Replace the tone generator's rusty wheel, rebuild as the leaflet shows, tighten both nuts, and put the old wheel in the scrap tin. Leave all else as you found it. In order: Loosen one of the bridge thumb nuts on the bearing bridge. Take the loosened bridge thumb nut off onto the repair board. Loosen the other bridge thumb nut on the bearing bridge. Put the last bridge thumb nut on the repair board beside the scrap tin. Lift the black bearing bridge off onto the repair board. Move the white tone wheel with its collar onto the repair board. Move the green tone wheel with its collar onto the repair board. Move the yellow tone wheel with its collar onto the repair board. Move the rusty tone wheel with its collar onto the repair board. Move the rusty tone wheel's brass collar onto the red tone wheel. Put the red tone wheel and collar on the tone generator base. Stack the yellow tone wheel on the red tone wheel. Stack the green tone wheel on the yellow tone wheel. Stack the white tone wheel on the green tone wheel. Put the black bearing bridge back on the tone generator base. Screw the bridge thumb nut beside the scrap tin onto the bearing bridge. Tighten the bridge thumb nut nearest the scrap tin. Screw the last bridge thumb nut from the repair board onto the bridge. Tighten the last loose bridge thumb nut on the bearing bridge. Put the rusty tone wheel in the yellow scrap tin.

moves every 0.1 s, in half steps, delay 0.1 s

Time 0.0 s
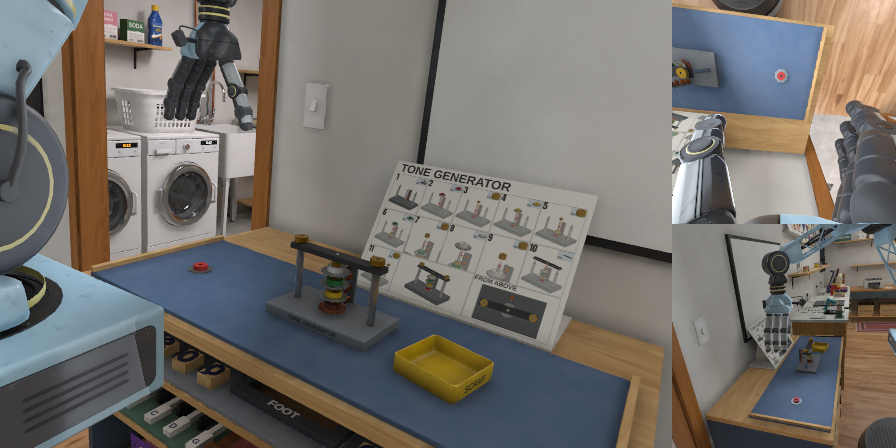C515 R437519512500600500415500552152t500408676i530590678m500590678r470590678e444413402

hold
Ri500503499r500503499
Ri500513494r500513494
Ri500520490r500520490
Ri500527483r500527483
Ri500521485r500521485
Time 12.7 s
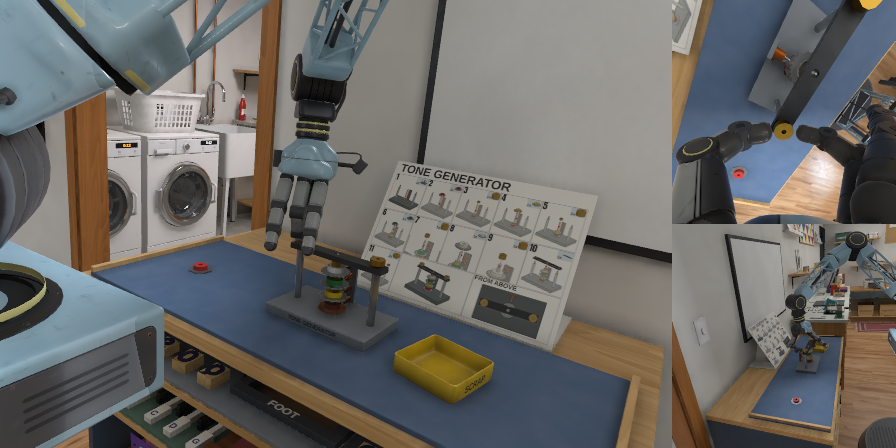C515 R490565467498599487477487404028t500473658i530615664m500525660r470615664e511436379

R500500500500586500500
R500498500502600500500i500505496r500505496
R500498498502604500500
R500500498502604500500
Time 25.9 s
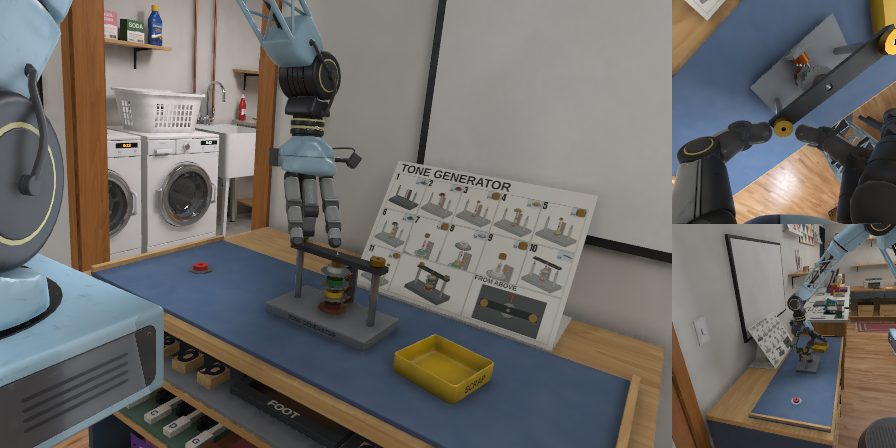C515 R490565467500599487502487401028t500473658i530625657m500524660r470625657e433418412

R500500500500596500500t500503500m500496500
R500498498500576500500t500505500m500495500
R500500500500550502500t500505500m500495500e484510517
R500502500500524502500t500504500m500495500e482510516
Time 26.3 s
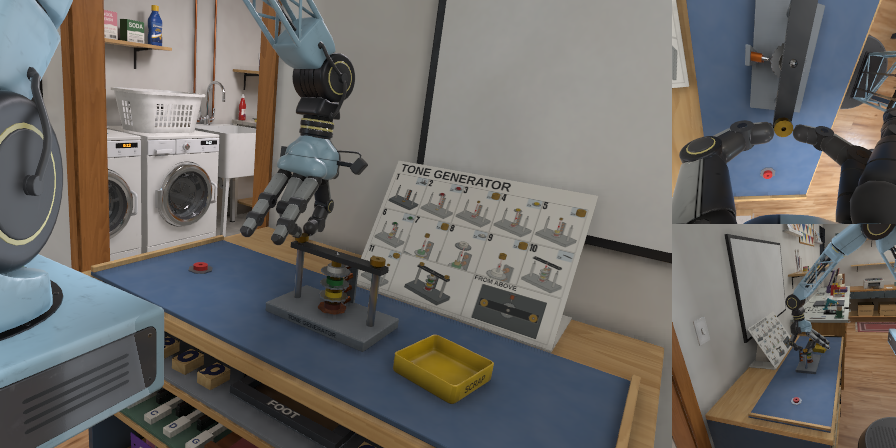C515 R490565467493599489446487417020t500477658i530625657m500520660r470625657e431421415

R500500500500506500500t500503500m500495500
Rt500498499m500499499
Rt500501498i500498502m500495497r500499501
Rt500504497i500494506m500491494r500495504
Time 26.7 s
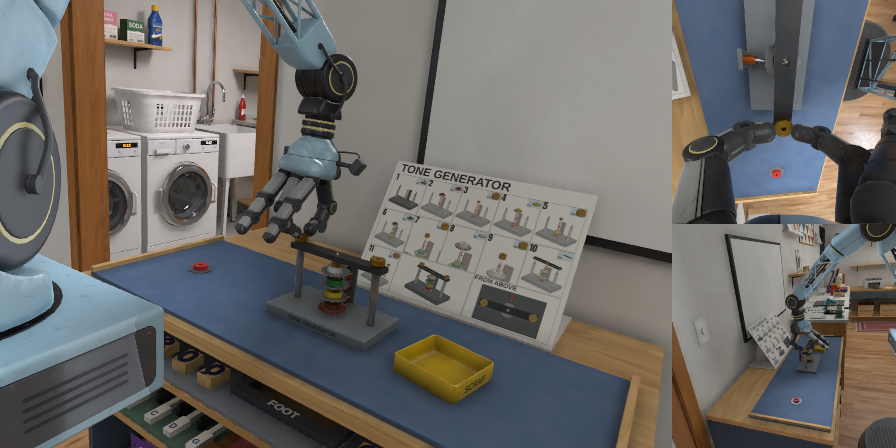C515 R490565467493599489443487419018t500478658i530624657m500519661r470624657e429421416

R500500500t500506497i500493506m500488493r500491508
R500500500500490500500i500492506
R500500500500466500500t500507497i500492506m500487493r500492506
R500500500500440500500i500492506r500492506
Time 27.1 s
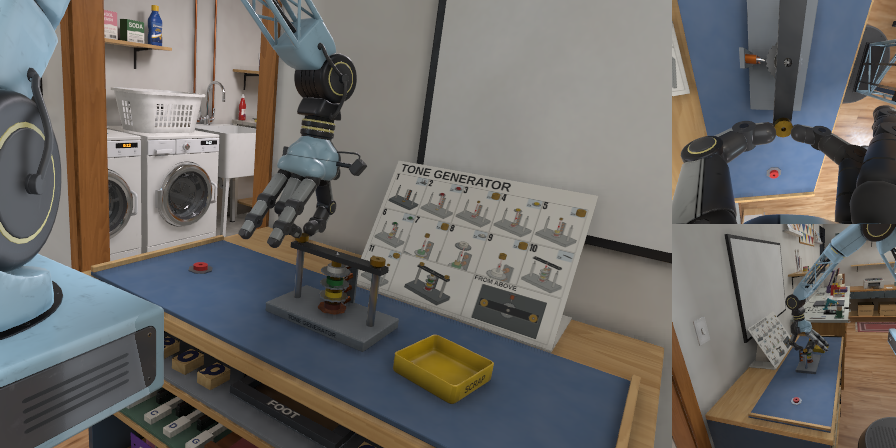C515 R490565467494599489453487413017t500478657i530615665m500519661r470615665e430421415

R500500500500414500500i500492505r500492505
R500500500500398500500i500492505r500493505
R500500500500392500500i500492505r500495503
R500500500498394500500i500492505r500496502
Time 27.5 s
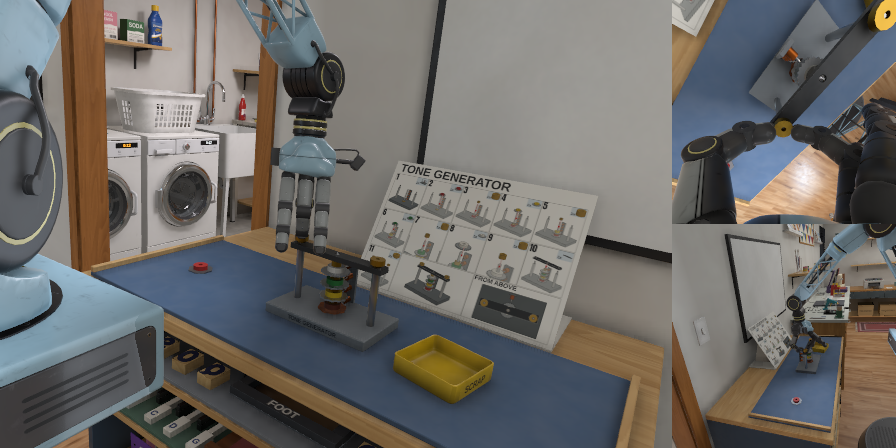C515 R490565467503599488524487404017t500478657i530605671m500519661r470607671e433418411

R500500500498396500500i500493504r500499500
R500500500500398500500i500496502r500497501
R500500500500402500500r500495502
R502500500500406500500i500498500r500494503
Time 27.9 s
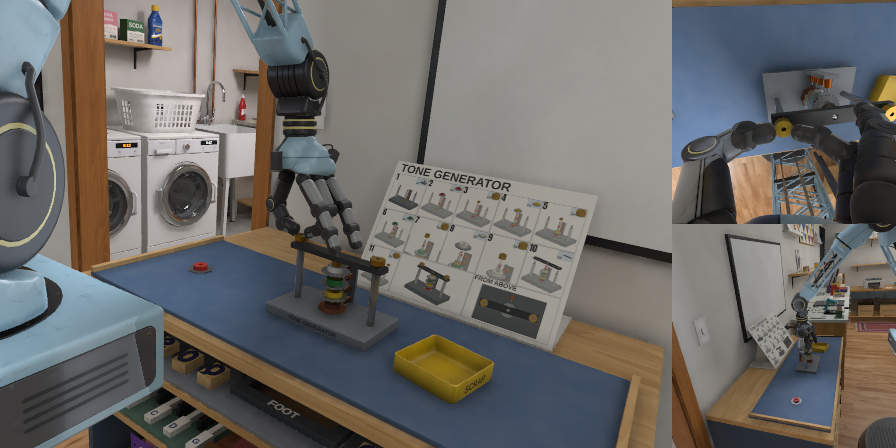C515 R490565467511599493585487449017t500478657i530599675m500519661r470602673e437414404

R502500500500408500500r500494503
R502500500500412500500i500497501r500495502
R501500502500414500500
R501500502500418500500
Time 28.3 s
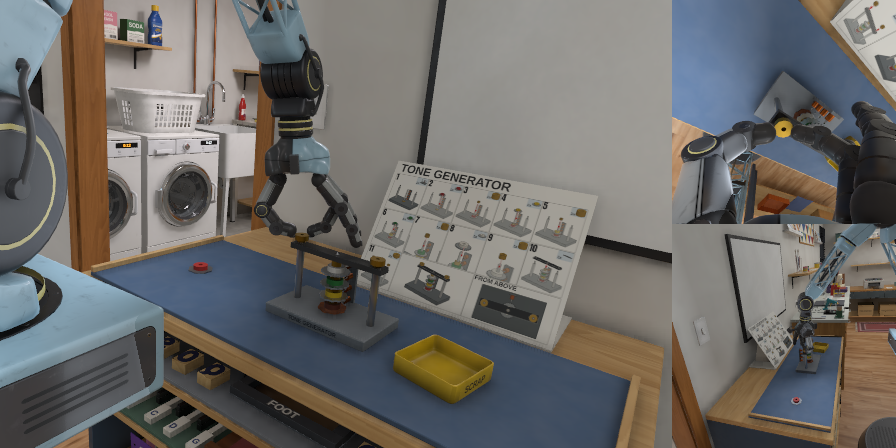C515 R490565467513599502598487515017t500478657i530596676m500519661r470595676e443411397

R501500502500420500500
R501500502500420500500
R501500502500422500500
R501502502500424500500
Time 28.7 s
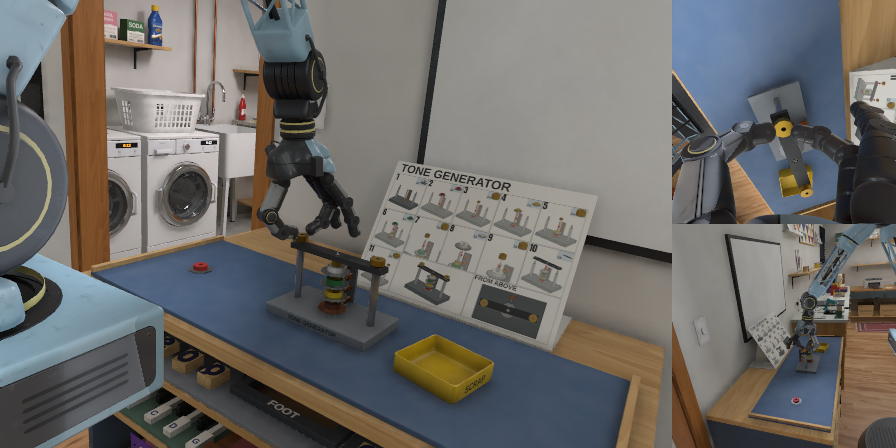C515 R490564468510599509572487569017t500478657i530595676m500518661r470595676e451409392

R500502502500424500500
R500502502500424502500
R500502502500424502500
R500502502500422500500
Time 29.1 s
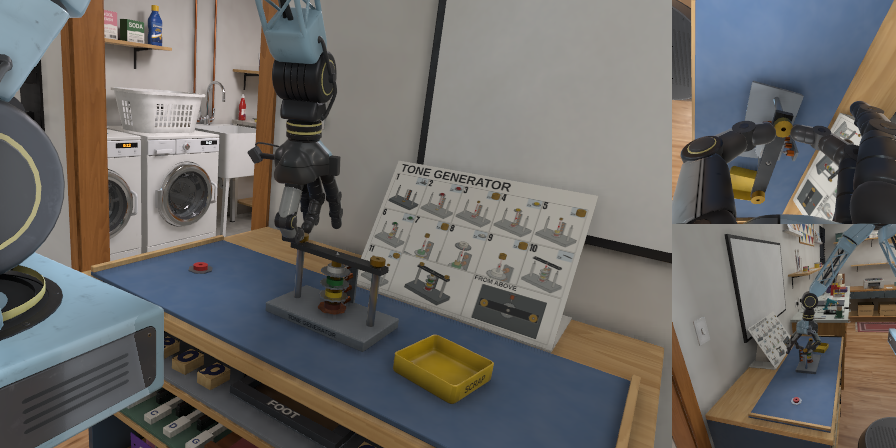C515 R490564468503599513521487597017t500478658i530595676m500518661r470595676e460409387

R500502502500420500500
R500502502500420502500
R500502502500420502500
R500502502500418502500
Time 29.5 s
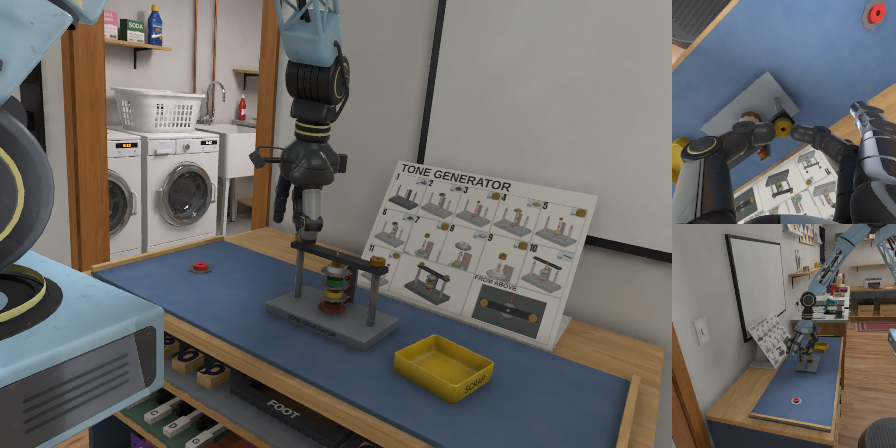C515 R490564468495599512461487591017t500478658i530595676m500518661r470595676e470412383

R500502502500414502500
R498502501500410500500
R498504501500408500500e560526492
R498504501498406501500
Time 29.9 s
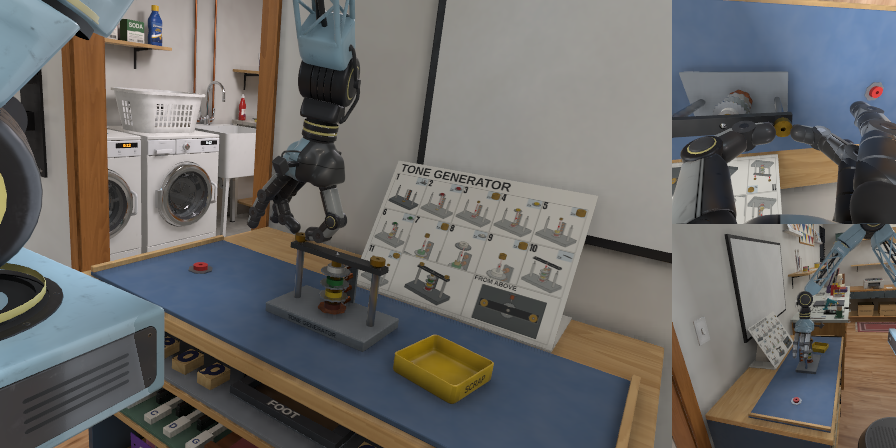C515 R490564468489599506412488546017t500477658i530595676m500518661r470595676e482416381

R498504501498402501500
R498504501500398502500
R498504501500396502500
R498504501498394501500
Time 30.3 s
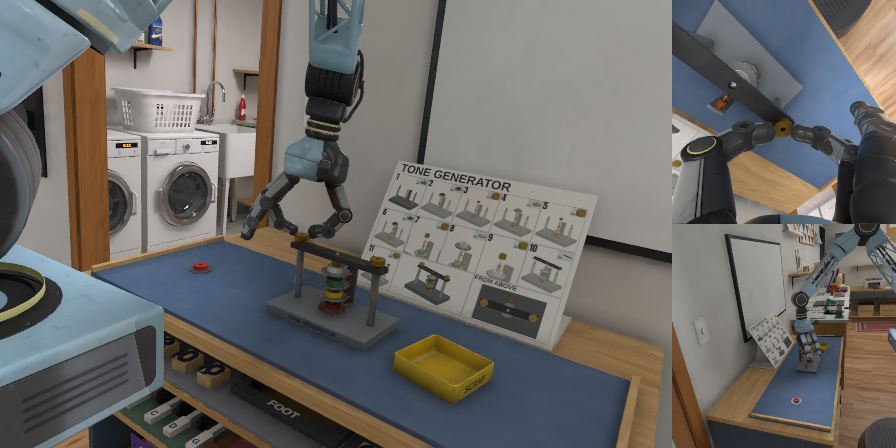C515 R490564468488599497405488471017t500478658i530595676m500518661r470595676e493422380

R498504501498392500500
R498504501498394500500
R498504501498394501500
R498504500498398501500
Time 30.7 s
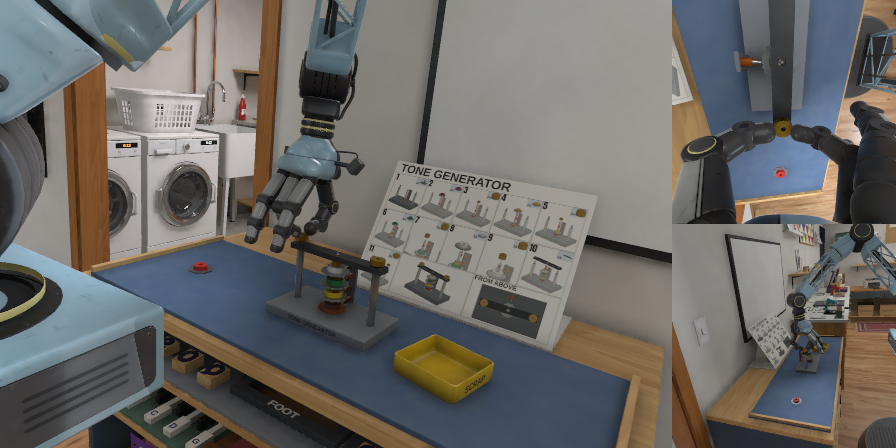C515 R490564468495599488457488411017t500478658i530595676m500518661r470595676e501429381

R498504500500418502500
R498504500498442500500t500505498m500491496e532526496
R498504500498472500500t500501499m500497499
Rt500499500m500501500
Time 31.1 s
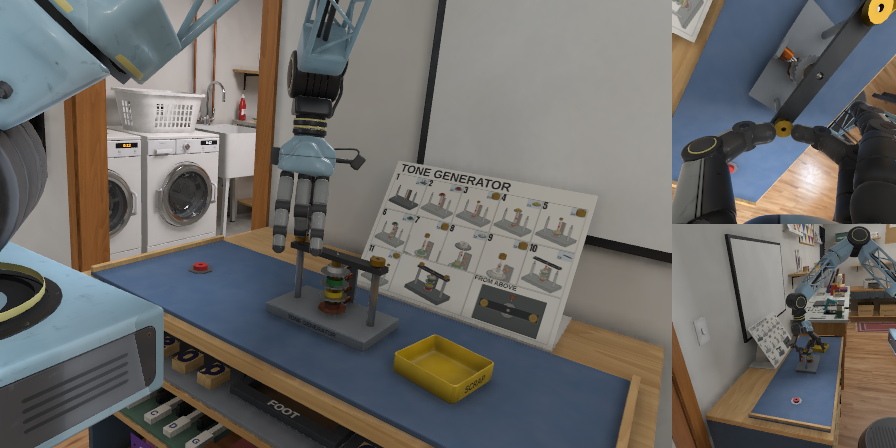C515 R490564468501599487501487401017t500478657i530595676m500519661r470595676e507433380

hold
Rt500498500m500501500
Rt500498500m500502500
Rt500496500m500505500
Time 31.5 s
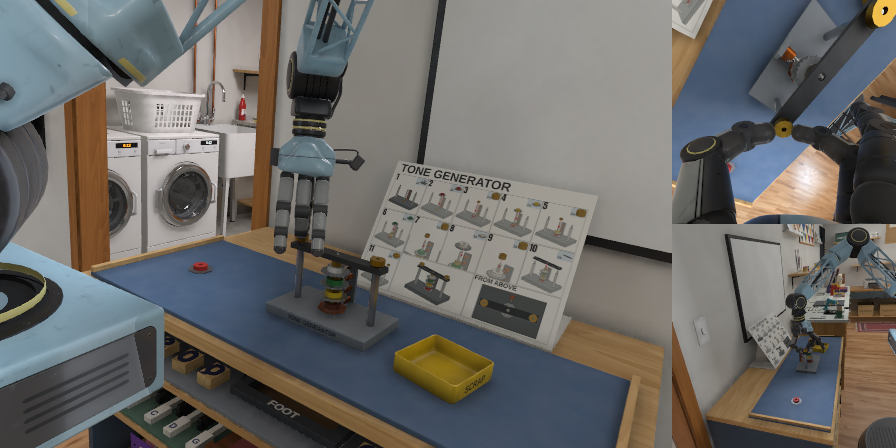C515 R490564468501599487501487401020t500477657i530595676m500520660r470595676e507433380

hold
Rt500498500i500514492r500514493
R500500500500506500500i500517491r500517491
R500500500500526500500i500517490r500516490
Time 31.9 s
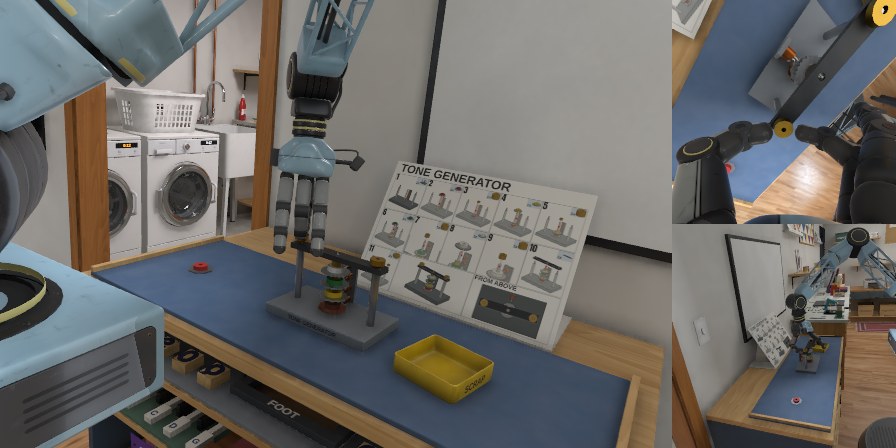C515 R490564467500599487499487401027t500474657i530606670m500524660r470606671e507433381

R500500500500550500500i500515490r500516489
R500500500502578500500i500513490r500513490
R500498500502598500500r500509493
R500498498502604499500i500505496r500503497
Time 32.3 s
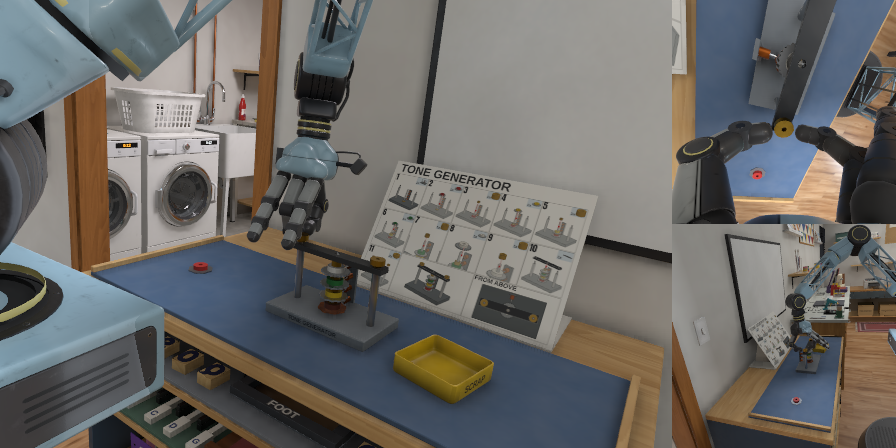C515 R489564468493599489447487416027t500474657i530622659m500524660r470621660e502429381

R502500499502604499500r500504496
R500500498502604500500
R502498499502604500500r500504496
R500498500500602500500r500503497
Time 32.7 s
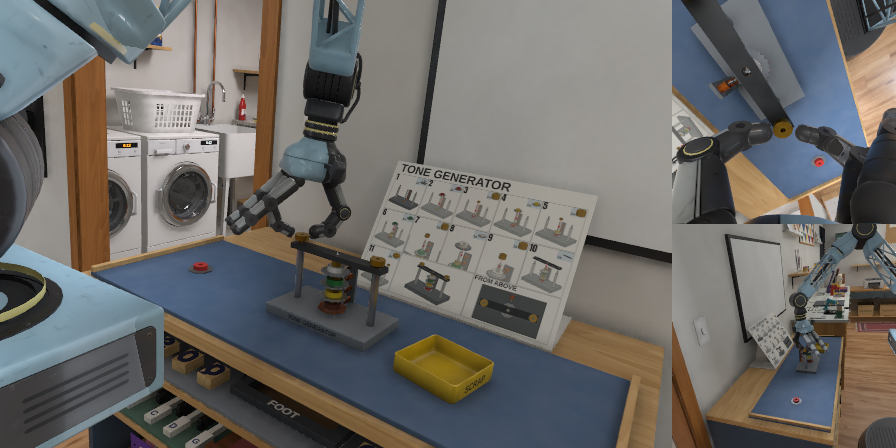C515 R490565468488599498403488481027t500474657i530625657m500524660r470621660e493422380

R500498500500600500500
R500498500502598500500
R500498498502594499500r500503497
R500498500500592498500
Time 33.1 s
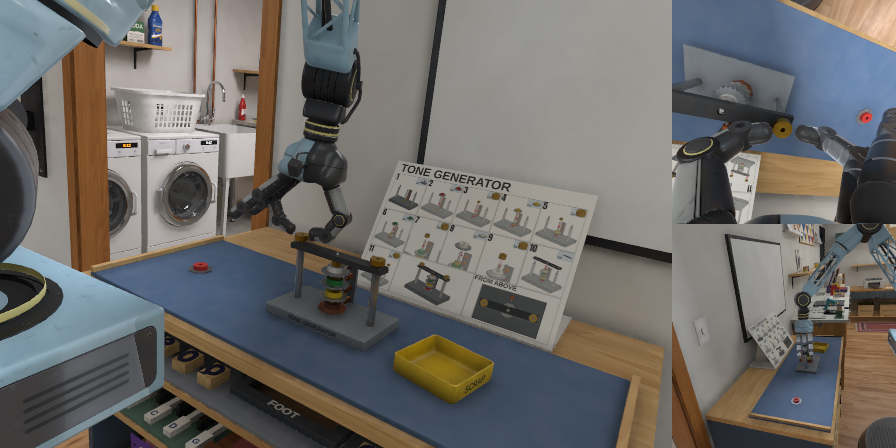C515 R490564468490599506416488553027t500474657i530625657m500524660r470620661e482416381

R500500500500590500500r500503497
R500500500500588500500r500503497
R500498498500584500500r500503497
R498498500500582498500r500503497
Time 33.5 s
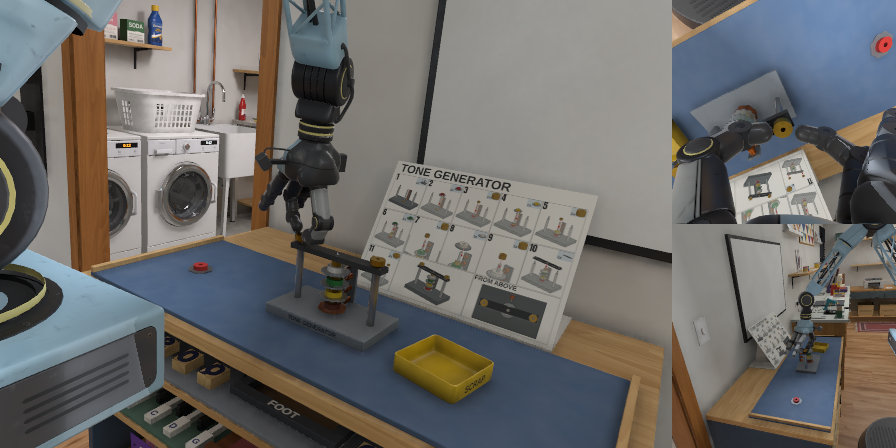C515 R490564468496599511468489594027t500474657i530625657m500524660r470618663e471412384

R500498500500580498500r500503497
R500500500500580500500
R500500500500578500500r500505496
R498500500500578500500
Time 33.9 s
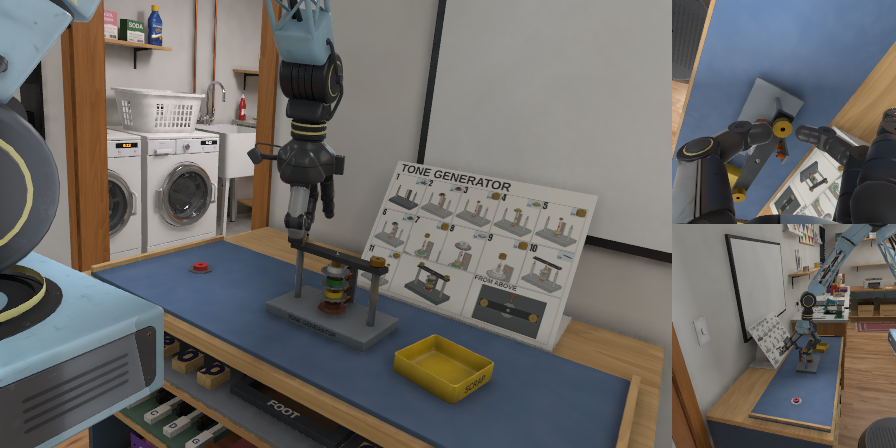C515 R490564468503599511529489595027t500474657i530625657m500524660r470616664e461410387

R498500500498580500500r500506495
R500500500498580500500r500505496
R500498502500580500500r500504496
R500498500500582500500r500503497
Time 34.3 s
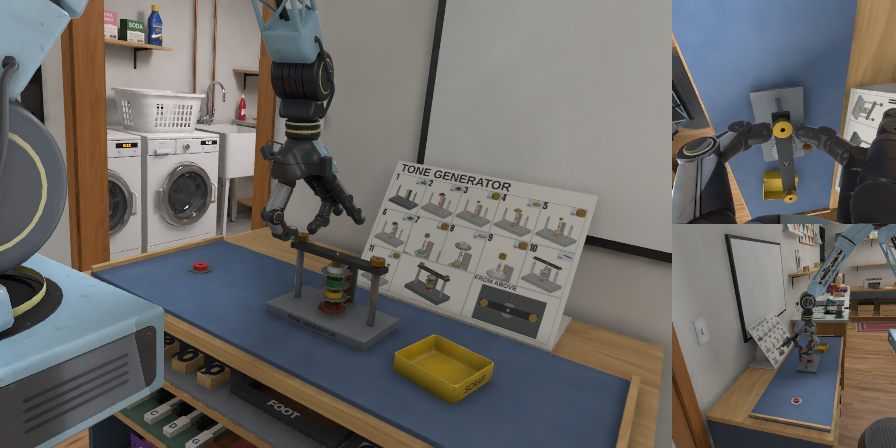C515 R490564468507599507579490561027t500474657i530625657m500524660r470623659e452410392

R500500500500582500500
R500502500500582500500
R500500500498586500500
R500498500498588500500
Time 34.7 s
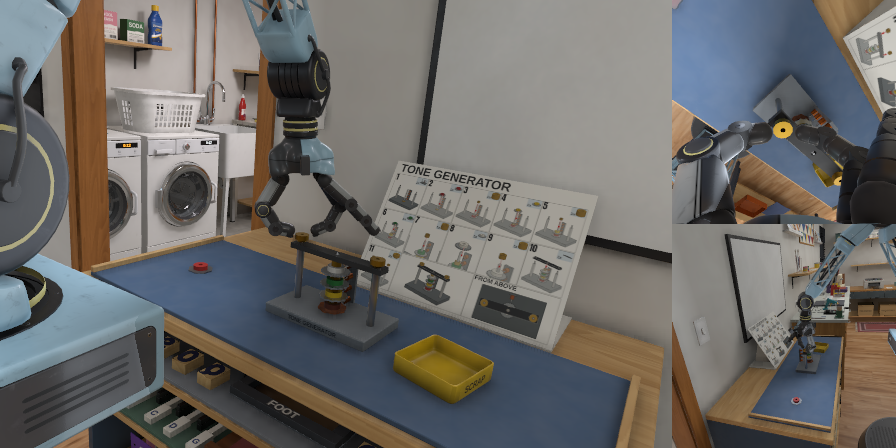C515 R490564467509600500600491501027t500474657i530625657m500524660r470624657e445411398

R500500502500590500500
R500500500500592500500
R500500498500594500500e482510524
R500500500500596500500m500499500
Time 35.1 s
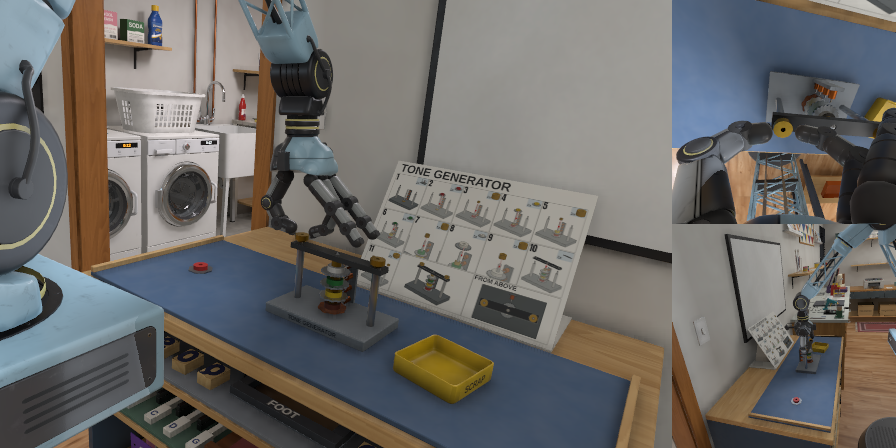C515 R490564467507600494576491436027t500474657i530625657m500524660r470624657e440413403

R502500500500586500500t500504501m500495500
R500502500500566500500t500505501
R500500500500540500500m500494499
R500500500500518500500t500504500m500494500
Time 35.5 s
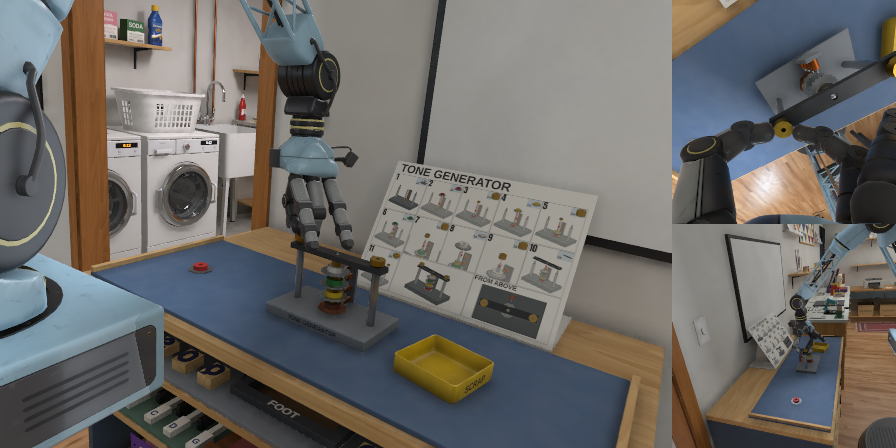C515 R490564467503600491534491406019t500477658i530625657m500519660r470624657e436415407

Rt500499499m500499499
Rt500501498i500499501m500495497r500498502
Rt500502498i500495504m500493496r500493506
Rt500504498i500493506m500492496r500493506
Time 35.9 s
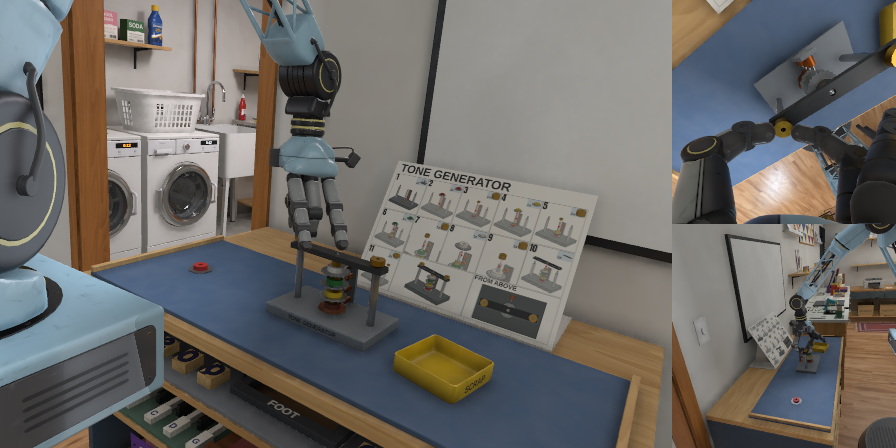C515 R490565467503600491532491406018t500477657i530623659m500519660r470622659e436415408

Rt500505498i500493506m500491496r500492506
R500500500500482500500i500492506m500490496r500492506
R500500500500458500500t500506498i500493505m500489495r500492506
R500500500500434500500i500494504r500492505
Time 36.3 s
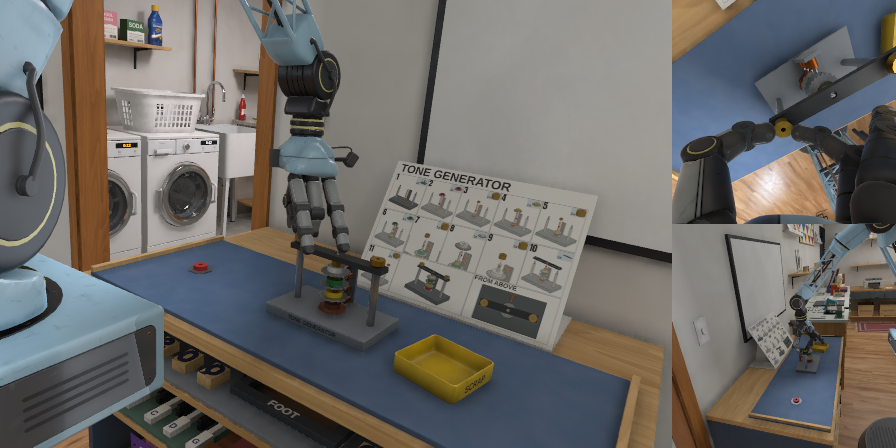C515 R490564467504600492546491412018t500477658i530613667m500519660r470612667e437415406

R500500500500414500500t500507497i500493505m500488494r500492505
R500500500500406500500i500492505r500493504
R500500500500408500500r500492504
R502500500500410500500
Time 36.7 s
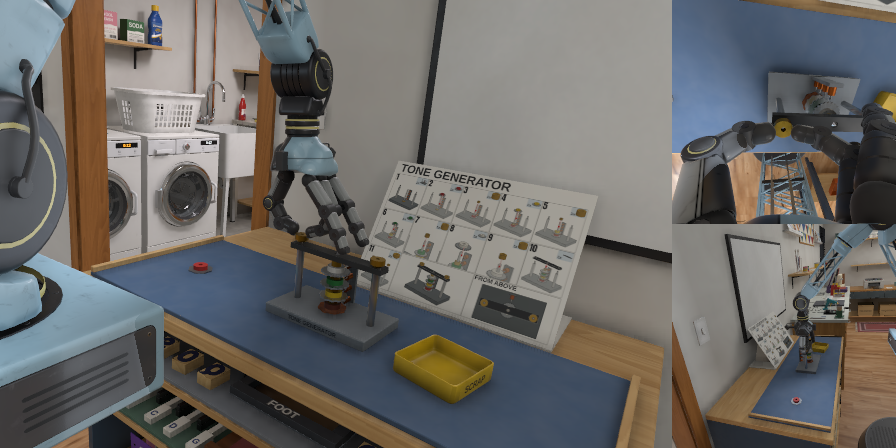C515 R490564467508600497591491460018t500478658i530604672m500519660r470603673e442412401

R502500500500412500500i500496502m500487493r500494503
R500500500500414500500i500496502r500495503
R502500500500414500500
R502500500500416500500i500496502r500497501
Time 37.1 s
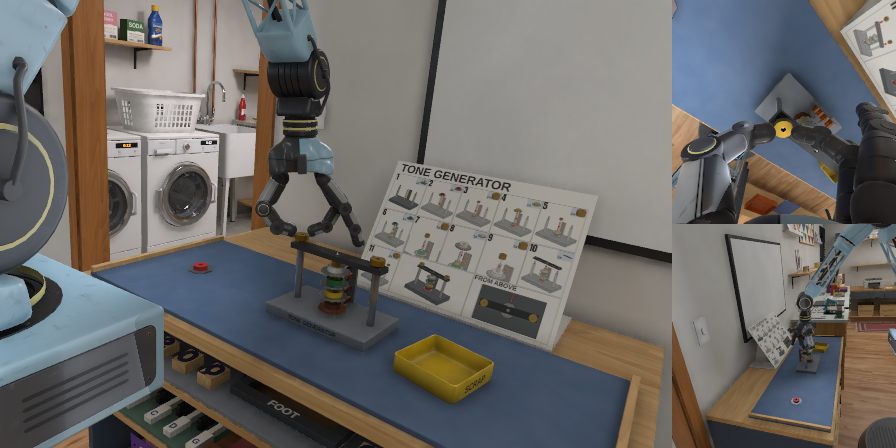C515 R490564468509600503596491526018t500477658i530600674m500519661r470596676e448410396

R500500500500418500500
R500500500500420500500
R500500502500420500500
R501502502498418500500i500498501
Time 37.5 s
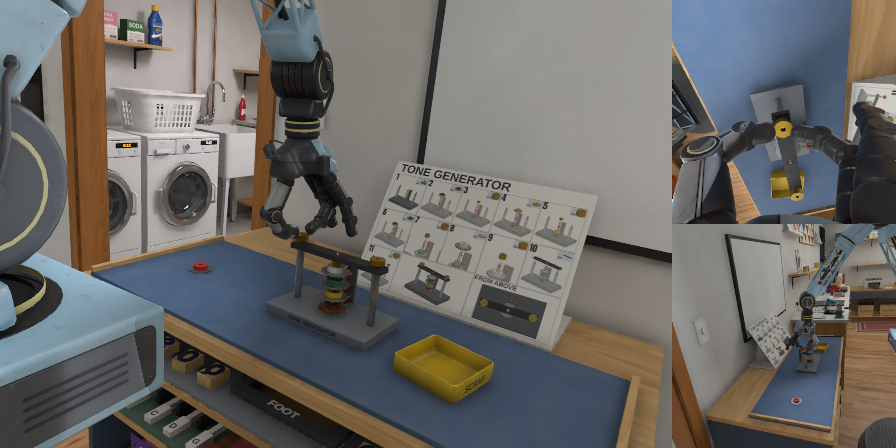C515 R490564468506600508563491577018t500477658i530598675m500519661r470594676e455410391

R502502500498418500500
R500502500500418500500
R500502500500420500500
R500502500500418500500e550510482
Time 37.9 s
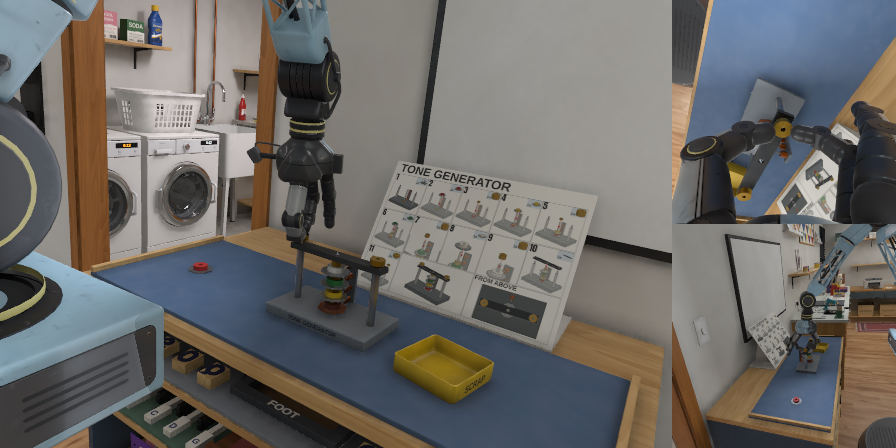C515 R490564468501600509505491599018t500477658i530596676m500518660r470594676e463410387

R500502500500416502500
R500502500500416502500
R500502500500414500500
R500502502500412500500
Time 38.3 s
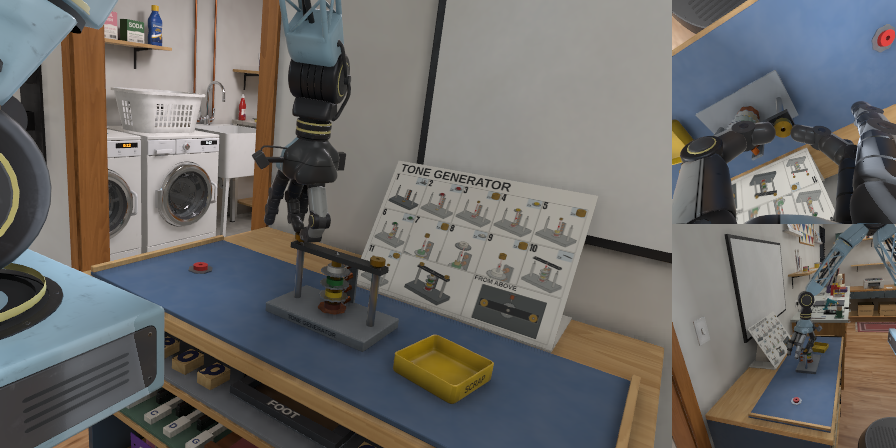C515 R490564468495600508443491582018t500477658i530596676m500518660r470594676e474413383

R500502502498412500500
R500502500498408500500
R500502500500406502500
R500504500500404502500
